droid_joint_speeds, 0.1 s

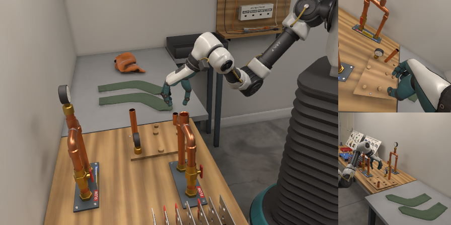R joints 28 25 107 -3 -106 43, 491 -425 961, 0 0 -100, 64 -77 0, 37, tips 15 21 124, 21 73 125, 4 73 125, -13 74 122, -28 76 109. Torso joints 325. Base. Camera 1144 163 1447, -62 -60 -52, -68 74 -4

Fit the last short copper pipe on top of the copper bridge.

[-0.84, 0.83, 0.22, 0.74, 0.55, 0.70, 0.61, 0.000, 0.000, 0.000, 0.000, 0.000, 0.000, 0.000, 0.000, 0.000, 0.000, 0.000, 0.000, 0.000, 0.000, 0.000, 0.000, 0.000, 0.000, 0.00]
